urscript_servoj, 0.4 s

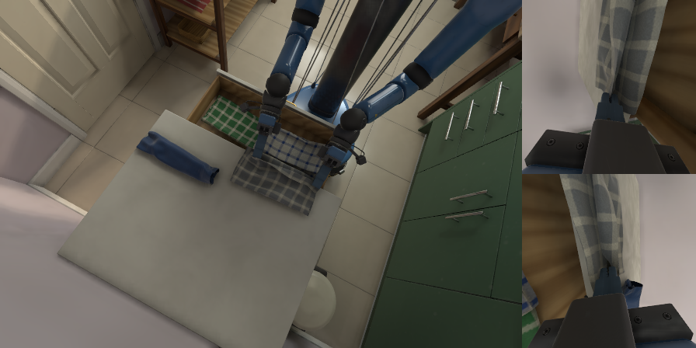R joints -8 -11 109 5 -32 -95, 564 -141 804, 90 17 -41, 40 7 91, 2. L joints -26 -7 105 -36 -40 -51, 562 72 804, 91 -3 -41, -41 2 -91, 2. Torso joints 587. Base. Camera 845 -52 1521, -30 -6 -95, -45 89 8
servoj([-0.1310, -0.1931, 1.9039, 0.0886, -0.5630, -1.6660]) # right
rq_move(249) # right
servoj([-0.4602, -0.1246, 1.8402, -0.6299, -0.7051, -0.8819]) # left
rq_move(249) # left
set_torso([0.587])
set_base([0.000, 0.000, 0.0000])

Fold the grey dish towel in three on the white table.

servoj([-0.1367, -0.2047, 1.9232, 0.0635, -0.5653, -1.6396]) # right
rq_move(192) # right
servoj([-0.4668, -0.1278, 1.8559, -0.6328, -0.7240, -0.8786]) # left
rq_move(192) # left
